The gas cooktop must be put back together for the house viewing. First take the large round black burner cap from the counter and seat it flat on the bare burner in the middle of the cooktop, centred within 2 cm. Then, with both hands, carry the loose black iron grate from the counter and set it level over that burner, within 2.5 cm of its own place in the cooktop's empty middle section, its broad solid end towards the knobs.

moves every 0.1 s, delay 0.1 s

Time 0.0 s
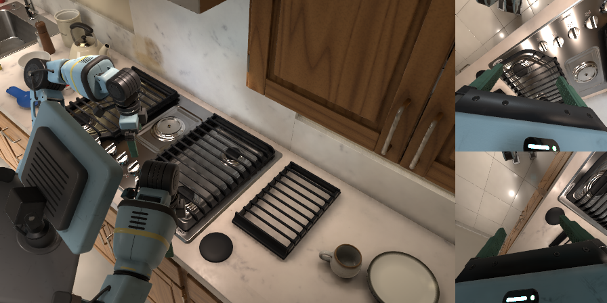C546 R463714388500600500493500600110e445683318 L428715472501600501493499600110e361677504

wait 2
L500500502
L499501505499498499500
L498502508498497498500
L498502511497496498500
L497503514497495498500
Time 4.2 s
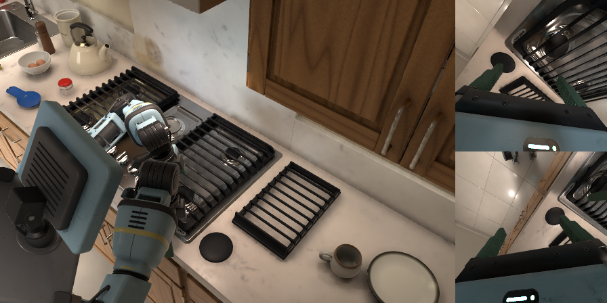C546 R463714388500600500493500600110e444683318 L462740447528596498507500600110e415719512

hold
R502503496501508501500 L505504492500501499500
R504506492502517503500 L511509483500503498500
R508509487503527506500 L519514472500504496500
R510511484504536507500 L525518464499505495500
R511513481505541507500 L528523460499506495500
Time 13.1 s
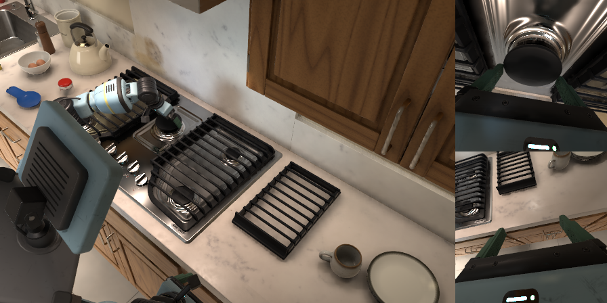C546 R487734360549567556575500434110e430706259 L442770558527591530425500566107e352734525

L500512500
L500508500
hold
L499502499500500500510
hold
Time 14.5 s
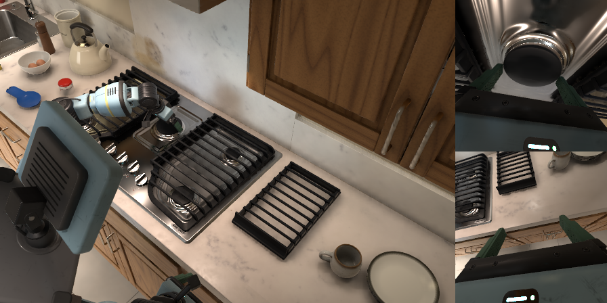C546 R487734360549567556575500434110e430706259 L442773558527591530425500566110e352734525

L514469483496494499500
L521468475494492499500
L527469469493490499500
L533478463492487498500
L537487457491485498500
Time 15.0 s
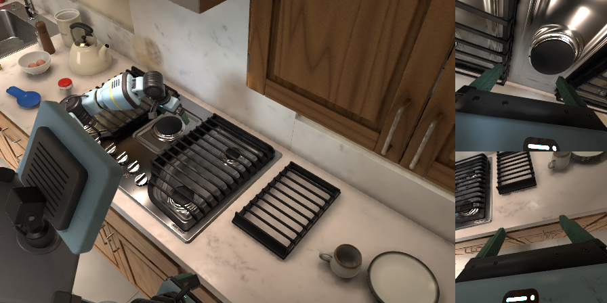C546 R487734360549567556575500434110e430706259 L451756547525593526418507556110e364732527

L539495454490484498500
Re500500500 L541499452489483498478e543493494
L541501452489483497500
L541500452489483497500
L541501452489483497500
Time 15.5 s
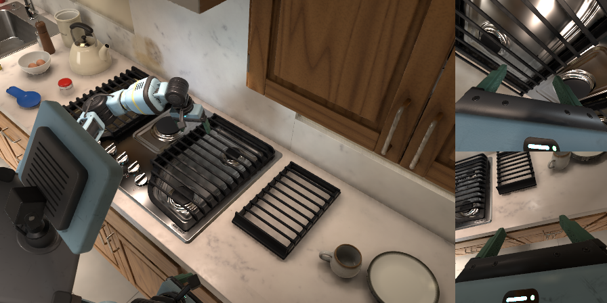C546 R487734360549567556575500434110e430706259 L475753519524596514405520523088e393729523

L541501452489483497500
L541501453490484497500e540495482
L542500452490483497500
L542500452489483497500
L542501452489484497500
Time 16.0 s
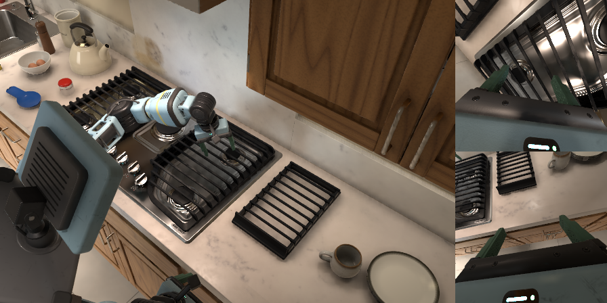C546 R487734360549567556575500434110e430706259 L496752495526597503404526490088e412727515

L542500452490483497500
L541500452490483497500e534498468
L541501453489483496500e532497467
L541502455490484496500e529499465
L539504457491485497500e528501462
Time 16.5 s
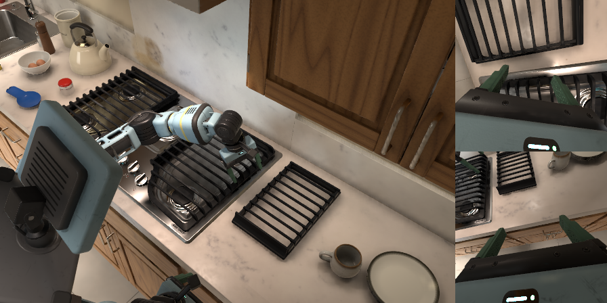C546 R487734360549567556575500434110e430706259 L519753469532595492414525455088e432726498

L536506460491486497500e523502464
L533509465492487497500
L529510469493488497500
L521507477495491497500
L513505487497495498500
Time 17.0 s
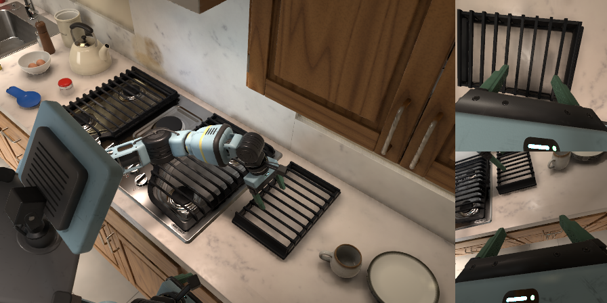C546 R487734360549567556575500434110e430706259 L538756447539591485431518430088e446728477

L507503494
L503501499500499499500
hold
L500500501500500500500
hold
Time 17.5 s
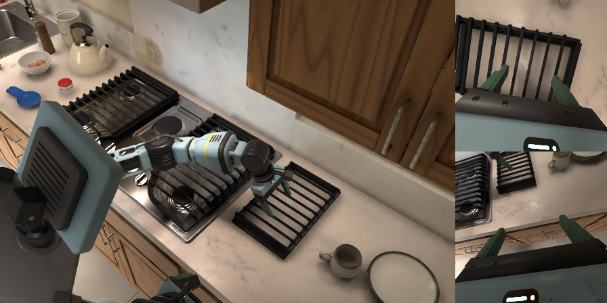C546 R487734360549567556575500434110e430706259 L542758443541590485435517426088e447728473

hold
hold
hold
L499500501
hold
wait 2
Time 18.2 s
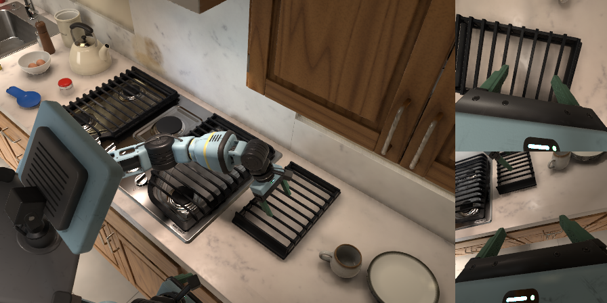C546 R487734360549567556575500434110e430706259 L542758443541590485434517426088e447728473

L502508502
L505517504
L505522504
L504521504
R503502503502504503500 L503520503
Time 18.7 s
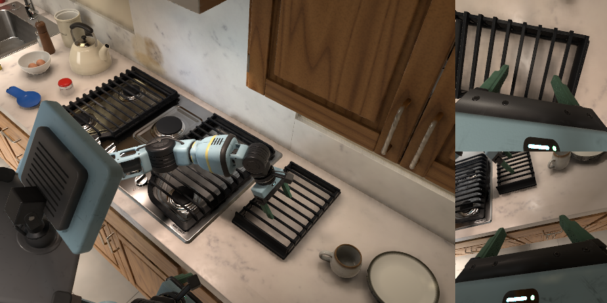C546 R487734360549567556575500434110e430706259 L543764444541590485434517427088e448731473

R506505506504508506460 L501517501
R509508509506512509460 L494511493
R511509512507514511460e511494514 L487504485e495502513
R511510513508515511460e512493516 L482501480
R510509512508516511460 L477500473
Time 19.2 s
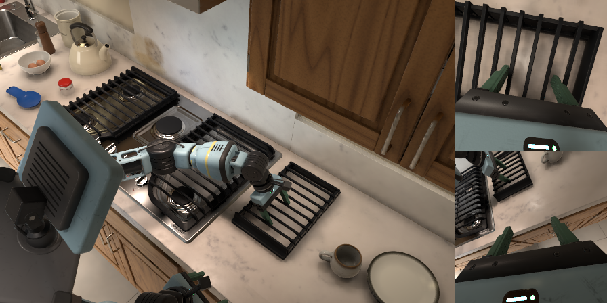C546 R491737364549569553562515423072e434705264 L543771444542590485435518426086e447735476

R511509510508517512460 L478500472
R511509511508516512473 L479500471e499508503
R508508510507513509500 L480500470499503502500e501526494
R506505506505510507500 L483499476e502538487
R505505504504508506500 L485500480499501501500e501534487
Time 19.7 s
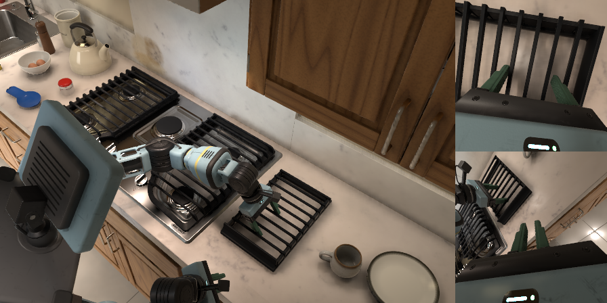C546 R497742371549573548531537413016e441703272 L533771433542590486435518426086e445741479

R506505507505509507500 L486500482e501525488
R508508510507513509500 L486500481e501522487
R510509511508515511500 L488498483e501518486
R499500499500500500500 L499499499500500500500
hold
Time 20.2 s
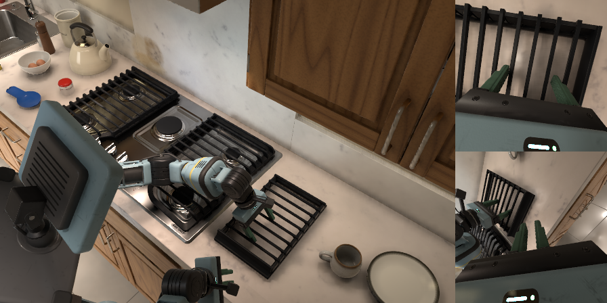C546 R501746376547575546505550414016e446704279 L529770428542589486435519426086e445752475

hold
R500500501 L500500500
hold
hold
R503501502501502502500 L501495500
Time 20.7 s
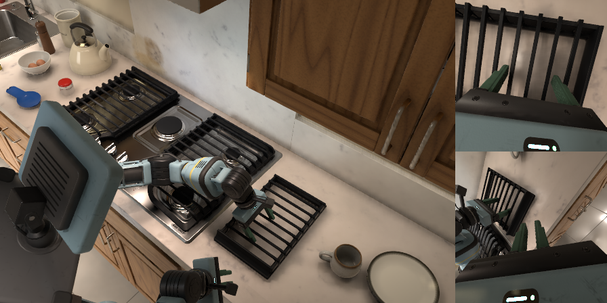C546 R500745375547575547512547413016e445704278 L529771429542590486436519426088e445752475

R507504507503506505500 L503488500500498501500
R511507512505509507500 L503480500499498501500
R515508515506512509500 L500473500
R516508517507513511500 L501476510498500500500
R516508518507513511500 L506485525495500500500
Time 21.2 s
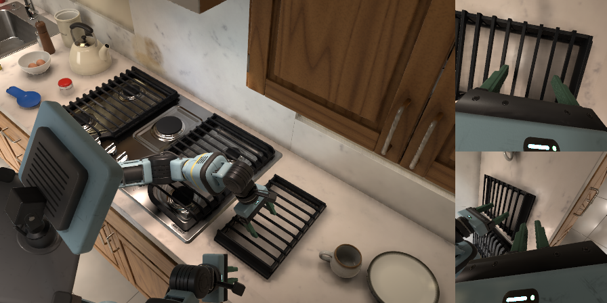C546 R505748380545577545492554416016e450706286 L529761429542590485437517425088e446747474

R517509518507513510500 L510494536493500499500
R517509518507514510500 L511496539493500499500
R517510519507513510500 L511497539493500499500
R519511520506511509500e510507528 L511497538493500499500
R520512521505509507500e509507529 L510498539493500499500
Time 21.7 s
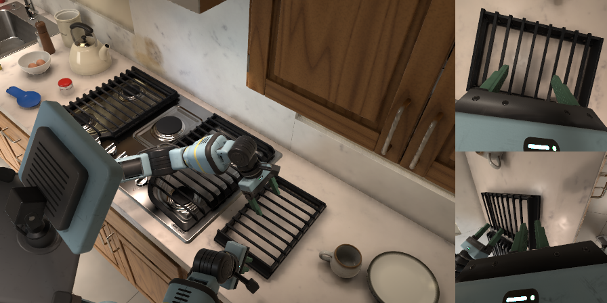C546 R514753390540580545463559428016e455709297 L534757446542587475436509423088e444746480

R519513522504507505500 L510498538493500499500
R517512520502505503500 L509498531494500499500
R517512519501503502500 L506499521496500499500
R515510516501502501500 L503499511498500500500
R511509513 L501500505
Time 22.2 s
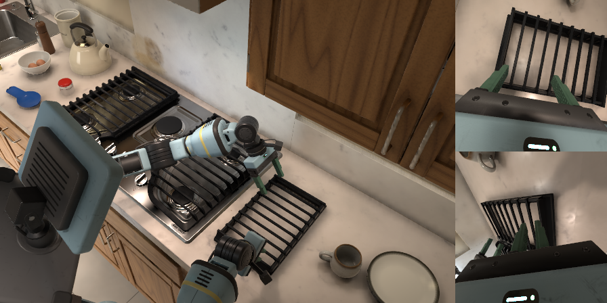C546 R524759401538581545449559437016e459714313 L539756464543583465436501423088e443741482

R507505509
L500500500
R501500500
hold
hold
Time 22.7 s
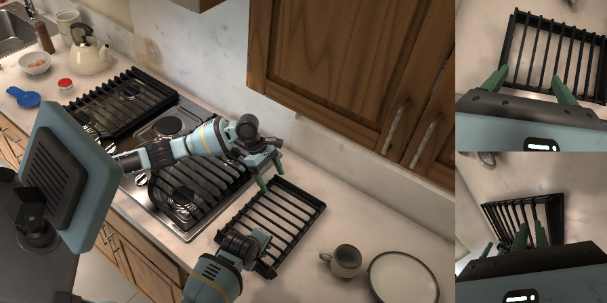C546 R527762405538581545449559438016e460717319 L539756465543583464436500423088e443740482

R500500500 Le498497503
Le497492507
L500499501
Le497492506
L501499500e495489507
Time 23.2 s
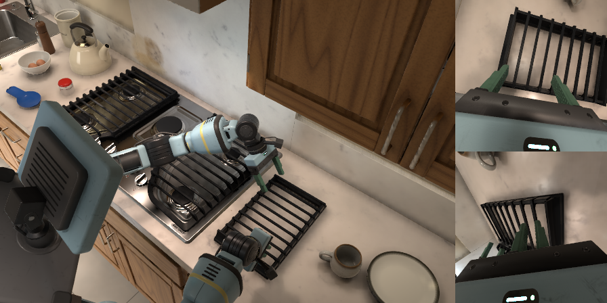C546 R527762405538581545449559438016e460717319 L539756465543583464436500423088e443738484

L500499501500500499500e496488509
Le496490508
L500499500e497489505
Le498490503
Le498489503
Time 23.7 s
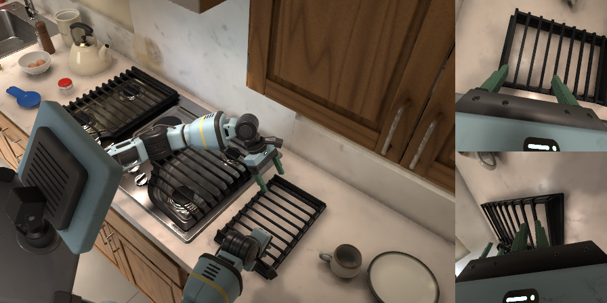C546 R527762405538581545449559438016e460717319 L539756465543583464436500423088e441732487

hold
Le498492502
hold
L500499501
hold
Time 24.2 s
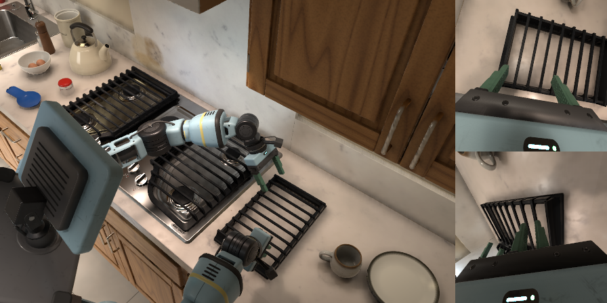C546 R527762405538581545449559438016e460717319 L539756465543583464436500423088e440728488

hold
R500502500 L500502500
R501509502 L500509499
R503517503 L501517499
R504519505 L501522499500501500500
R505516506 L501522499
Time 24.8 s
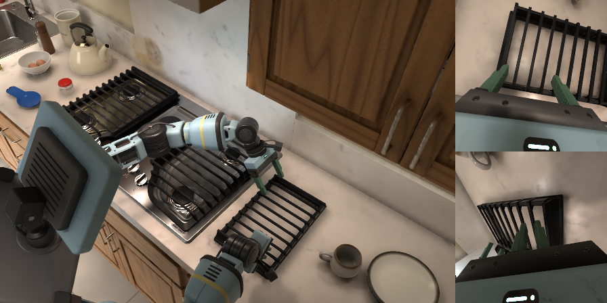C546 R528767406538581545448559438016e460719320 L539762465543583464436500424088e440730489

R504512506 L500520499
R504509505 L499518500
R503505503 L499516500
L500513500
L500507500
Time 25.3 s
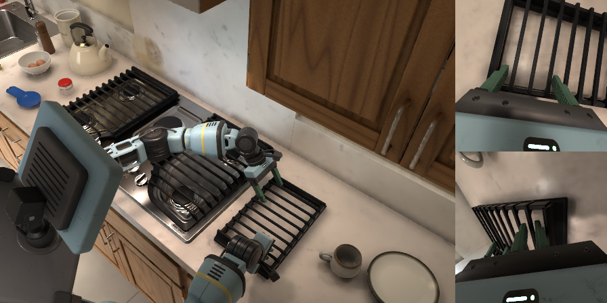C546 R530772409538581545449559438016e461724324 L539772465543583464435500424088e439736490

hold
hold
L500500500500500500460
L500500500500500500460
L500500500500500500460
L501500501500500500460e499495500
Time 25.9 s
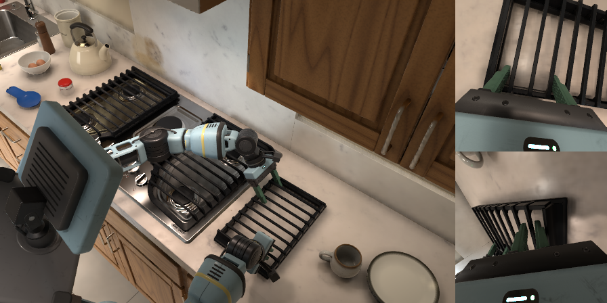C546 R530772409538581545449559438016e461724324 L539773464542583464435500424076e439737490

R500500500 L501500502500500500490e500496500
L501500502500500500490
L501500502500500500490
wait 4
R501501502
R502502503500501500500
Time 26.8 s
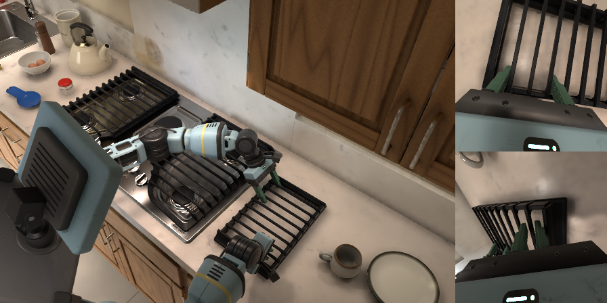C546 R530772409538581545449559438016e461723324 L539773464542583464435500424076e439736490

R503504503
R503505503
R502504502
R501503502
R501502501
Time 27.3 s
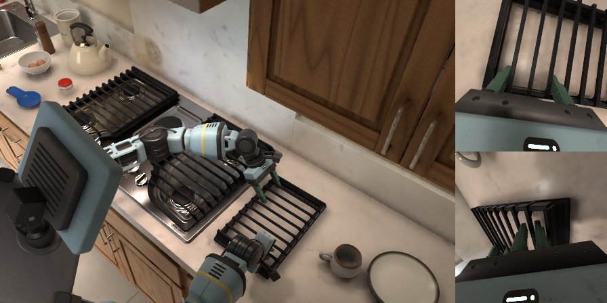C546 R531774410538581545448559438016e461725327 L539773464542583464435500424076e439736490

hold
hold
R501500500500500500484
R500501500
hold
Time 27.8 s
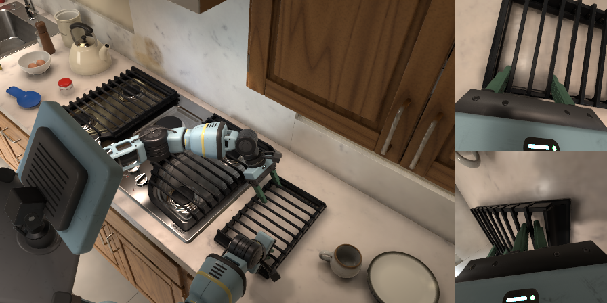C546 R531774410538581545448559438010e461725327 L539773465542583464435500424076e439736490

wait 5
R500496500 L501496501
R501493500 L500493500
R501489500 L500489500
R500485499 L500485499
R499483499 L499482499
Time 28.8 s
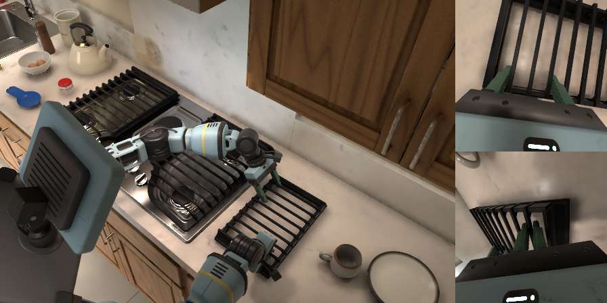C546 R532773410537581544447558438010e461725327 L540772465542584464435500424075e439735490

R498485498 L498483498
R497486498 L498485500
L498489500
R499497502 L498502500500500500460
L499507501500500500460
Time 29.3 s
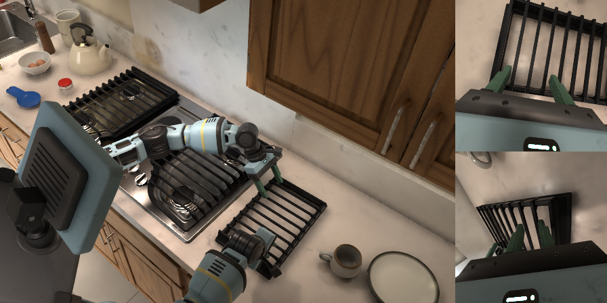C546 R531767410539581545448559438030e460722327 L539765464543583464435500424077e439732490

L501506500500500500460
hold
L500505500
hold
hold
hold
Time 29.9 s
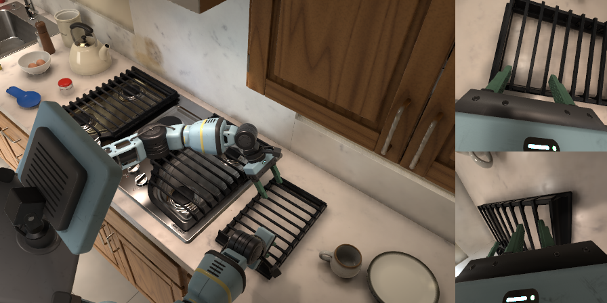C546 R531767410538580545448559438029e460722326 L539766464544582464435501424077e439733490

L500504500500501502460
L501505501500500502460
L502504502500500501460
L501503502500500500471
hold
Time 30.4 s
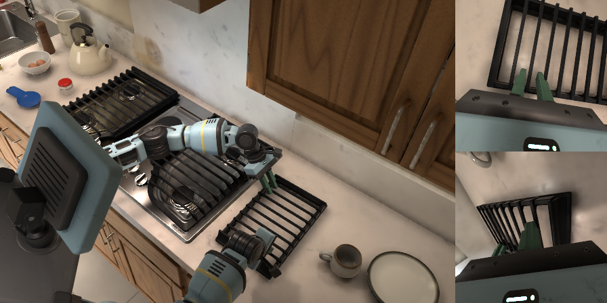C546 R531768410538581545448559438000e460722326 L539767465542583464435500424008e439733489

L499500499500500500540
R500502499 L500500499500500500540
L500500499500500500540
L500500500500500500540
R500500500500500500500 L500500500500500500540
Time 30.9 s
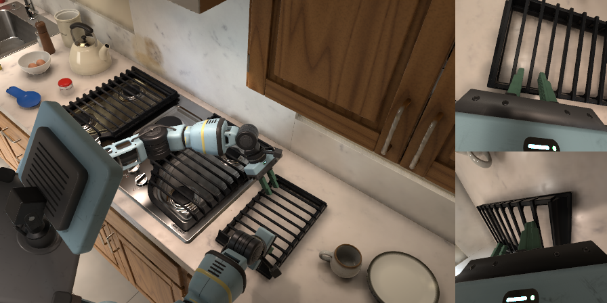C546 R531768410538580545448559438000e460722326 L539767465543583464435500424037e439733489

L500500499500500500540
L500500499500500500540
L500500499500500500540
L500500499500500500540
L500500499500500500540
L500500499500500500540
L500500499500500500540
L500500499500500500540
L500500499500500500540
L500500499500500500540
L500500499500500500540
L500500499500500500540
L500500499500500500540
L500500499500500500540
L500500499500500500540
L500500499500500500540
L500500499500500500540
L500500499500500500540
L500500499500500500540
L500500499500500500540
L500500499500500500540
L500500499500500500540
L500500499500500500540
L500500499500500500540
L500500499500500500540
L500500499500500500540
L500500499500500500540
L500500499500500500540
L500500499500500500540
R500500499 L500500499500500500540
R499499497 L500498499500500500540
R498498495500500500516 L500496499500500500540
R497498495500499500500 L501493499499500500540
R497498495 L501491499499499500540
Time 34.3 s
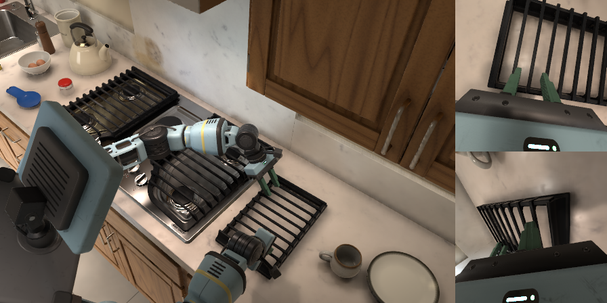C546 R531768409538580545448559438003e460722325 L539767465543583464435500424040e439733490

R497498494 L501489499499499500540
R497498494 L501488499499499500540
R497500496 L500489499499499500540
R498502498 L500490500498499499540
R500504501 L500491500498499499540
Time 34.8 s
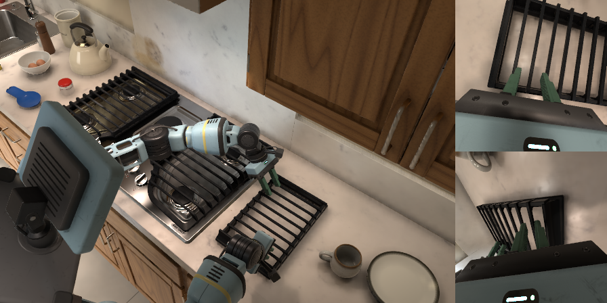C546 R530767407538581546449559438016e461721321 L540766465541584465435500424040e440732488

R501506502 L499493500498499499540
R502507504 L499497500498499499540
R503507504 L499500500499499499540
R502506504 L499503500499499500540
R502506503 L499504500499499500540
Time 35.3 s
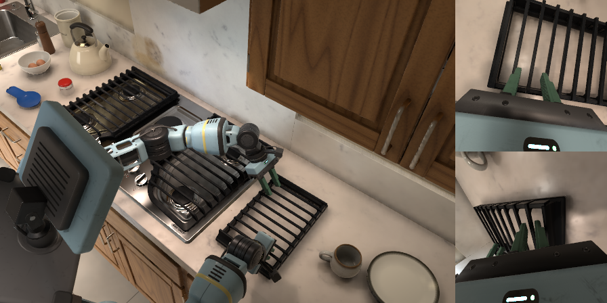C546 R531771408538581546449559438016e461723324 L540767465542583464435500424040e440733488

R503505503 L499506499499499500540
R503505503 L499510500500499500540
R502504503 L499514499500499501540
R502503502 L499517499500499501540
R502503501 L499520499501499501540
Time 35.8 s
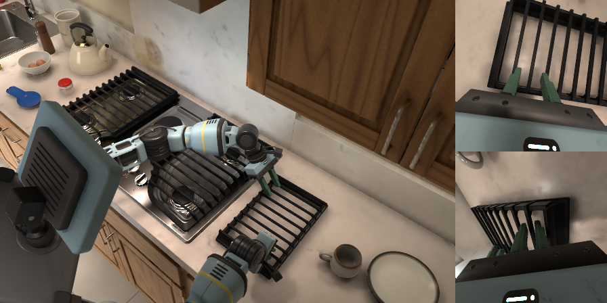C546 R532773410538581546449559438016e461726327 L540767465543582463435500424040e440734489

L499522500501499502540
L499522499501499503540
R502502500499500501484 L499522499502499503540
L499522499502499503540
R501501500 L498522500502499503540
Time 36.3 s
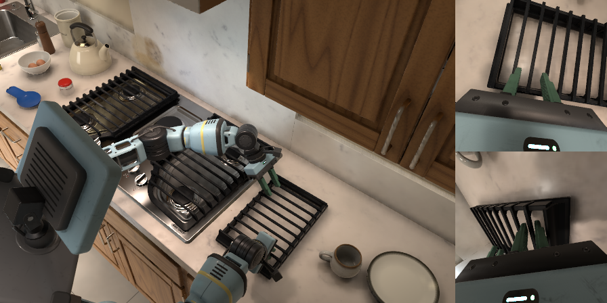C546 R532774410538581545448559438011e461726328 L540767465545581462435500424040e439734490

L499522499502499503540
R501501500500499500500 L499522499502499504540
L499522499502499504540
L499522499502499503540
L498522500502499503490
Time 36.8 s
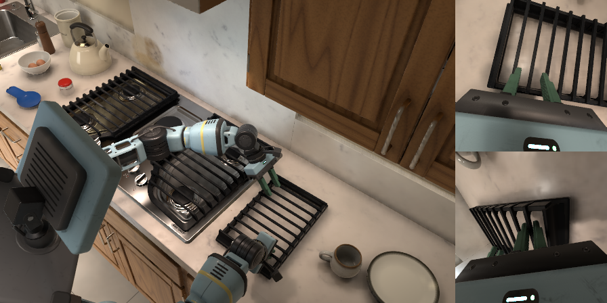C546 R532774410537581545448559438010e461726328 L540767465545581462435500424040e439735490

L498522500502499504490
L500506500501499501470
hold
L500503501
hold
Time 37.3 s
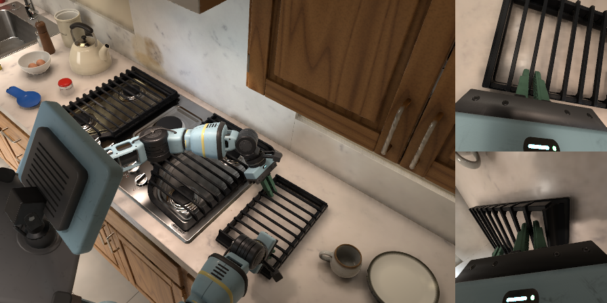C546 R532774410537581545448558438010e461726328 L540772465544582464436500423007e439736490

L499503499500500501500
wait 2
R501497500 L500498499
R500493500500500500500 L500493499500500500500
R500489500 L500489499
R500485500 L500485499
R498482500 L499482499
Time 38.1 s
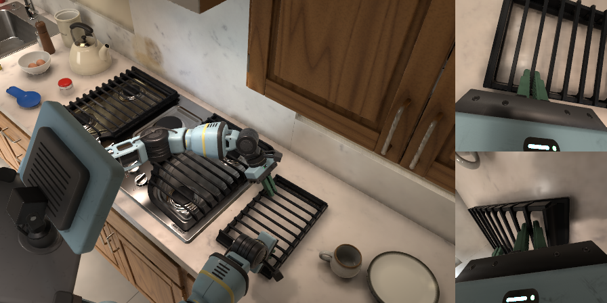C546 R533773410536582545447557438010e461725328 L540771465542583464436500423007e440735489

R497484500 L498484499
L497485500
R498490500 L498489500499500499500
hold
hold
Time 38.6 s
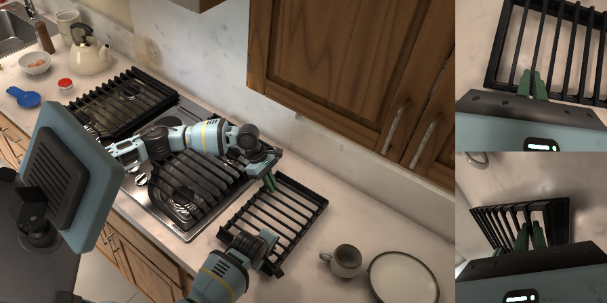C546 R533769410536582545447558438010e460723328 L540767465543583464436500423007e440733489

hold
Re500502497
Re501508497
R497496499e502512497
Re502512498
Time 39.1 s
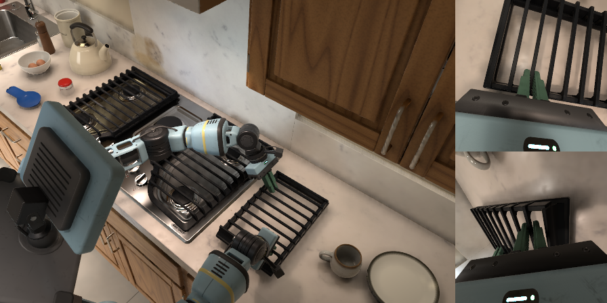C546 R533769410537582545447558438010e461727328 L540767465543583464436500423007e440734489

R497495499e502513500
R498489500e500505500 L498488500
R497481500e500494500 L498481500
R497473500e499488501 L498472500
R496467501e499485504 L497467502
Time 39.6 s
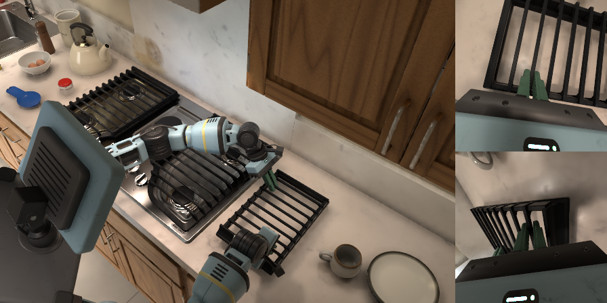C546 R533765410537582545447558438010e461728328 L540763465542583464436499423007e440731488

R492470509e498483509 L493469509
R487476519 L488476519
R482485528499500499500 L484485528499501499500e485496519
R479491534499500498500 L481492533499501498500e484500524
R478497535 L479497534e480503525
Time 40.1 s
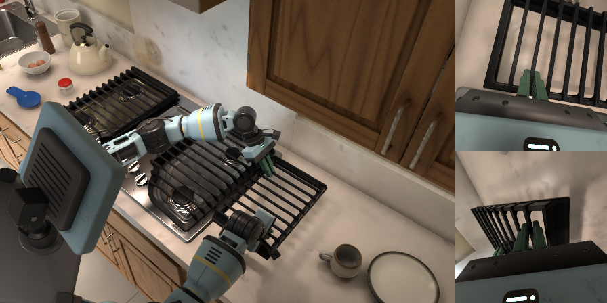C546 R527755420537582544446557438010e459722337 L535753474543582463435500424007e435728495

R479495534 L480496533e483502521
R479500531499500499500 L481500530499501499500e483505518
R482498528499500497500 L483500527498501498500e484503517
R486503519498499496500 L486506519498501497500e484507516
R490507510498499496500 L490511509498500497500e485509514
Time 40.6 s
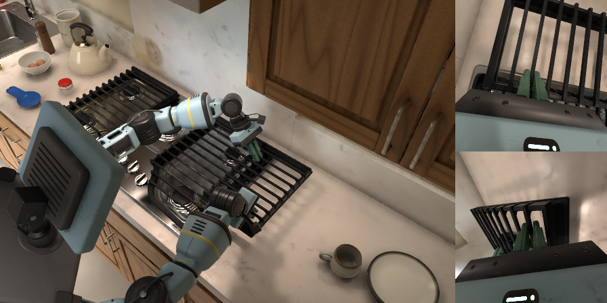C546 R518756436539582542447557438010e455721348 L527755491544581461434499425007e427730504

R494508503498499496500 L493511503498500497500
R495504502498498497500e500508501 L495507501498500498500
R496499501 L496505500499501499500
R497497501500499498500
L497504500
